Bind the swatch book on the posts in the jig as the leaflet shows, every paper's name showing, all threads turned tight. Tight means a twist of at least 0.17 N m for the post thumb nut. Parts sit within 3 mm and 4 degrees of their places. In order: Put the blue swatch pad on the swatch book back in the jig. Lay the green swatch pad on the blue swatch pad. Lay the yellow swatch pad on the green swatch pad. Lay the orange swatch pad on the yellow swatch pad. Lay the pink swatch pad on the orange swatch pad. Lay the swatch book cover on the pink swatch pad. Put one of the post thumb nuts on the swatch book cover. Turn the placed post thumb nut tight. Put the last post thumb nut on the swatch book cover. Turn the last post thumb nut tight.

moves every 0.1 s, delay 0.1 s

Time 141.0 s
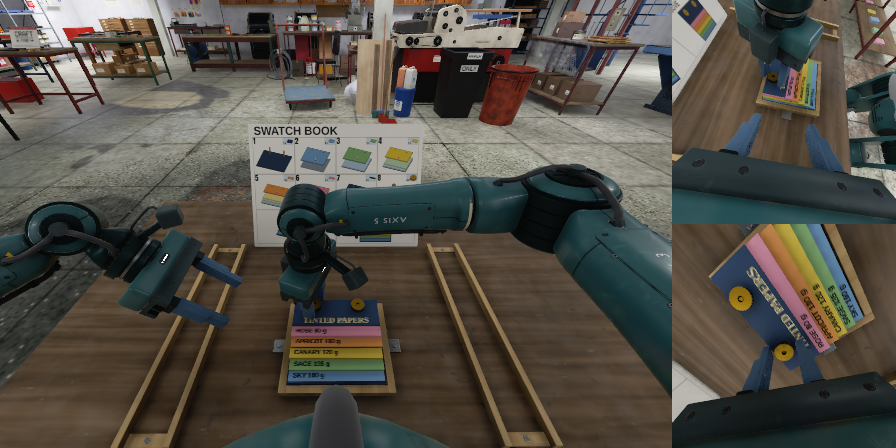C540 R491607319500600500461500408033e565545310 L460590311570571502502502400062e373565255 E500539

hold
hold
hold
R500500500500504500500
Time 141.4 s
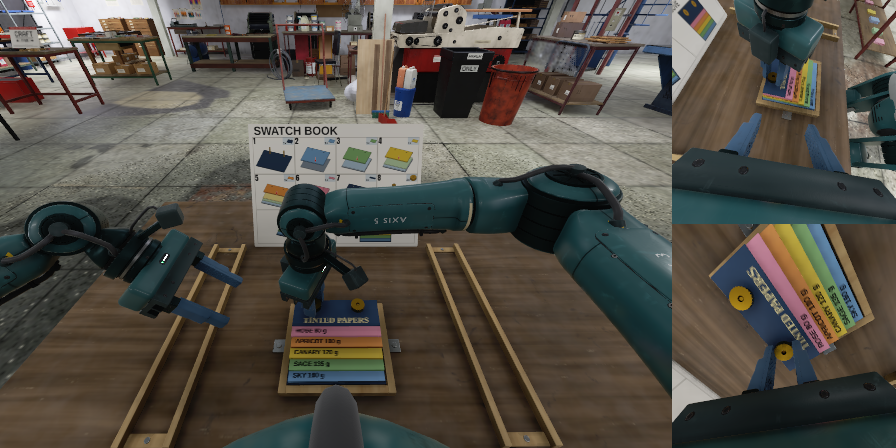C540 R491607319500600500461500408023e565545310 L460590311570571502502502400062e373565255 E500539

R500500500500524500500
R500500500500544500500
R500500500501553501500
R500500500501555501500
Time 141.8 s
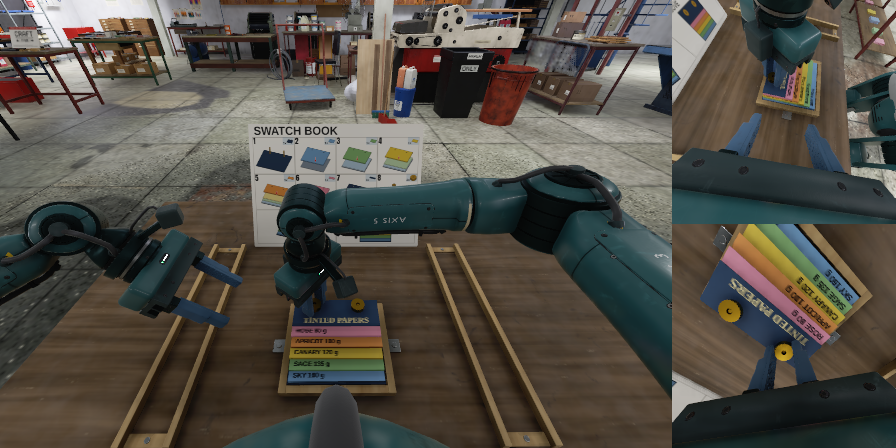C540 R491607319500600500432500427023e565546310 L460590311570571502502502400062e373565255 E500539

R500500500501554501500
R500500500501554501500
R500500500501555501500
R500500500501555501500
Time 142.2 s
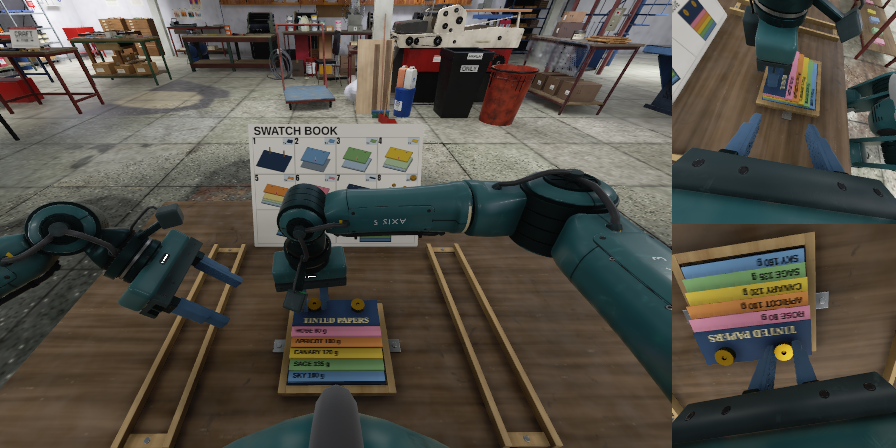C540 R492607319500600500400500501023e565547310 L460590311570571502502501400062e373565255 E500539

R500500500501555501500
R500500500501555501500
R499500500501555501500
R499500500501555501500
